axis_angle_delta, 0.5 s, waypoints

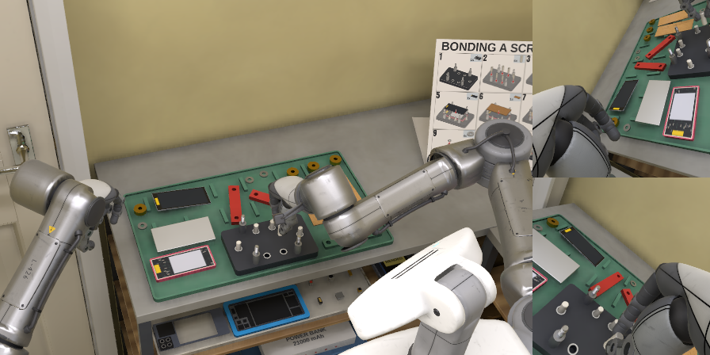R 568 -2 955, 5 1 -100, 99 9 5, 0, tips 17 41 134, 17 61 135, 7 49 68, -11 47 60. L 605 337 999, 0 0 -100, -71 71 0, 35, tips 14 -15 126, 16 -86 127, 7 -47 80, -11 -44 71. Base. Camera -352 407 2049, 67 -27 -69, -33 -94 5

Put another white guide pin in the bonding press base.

right position: -0.1 2.5 -4.8; rotation: -0.01 -0.05 -1.00 5.0; thumb: 0.1 1.4 -0.5; index: 0.2 -1.2 -0.5; middle: 0.0 -0.1 0.0; ring: 0.0 -0.1 0.0
left position: 0.0 -0.1 0.0; rotation: -0.87 -0.49 -0.06 0.1; thumb: 0.0 0.0 0.1; middle: 0.0 0.0 0.0; ring: 0.0 0.0 0.0
base: 0.0 0.0 0.0
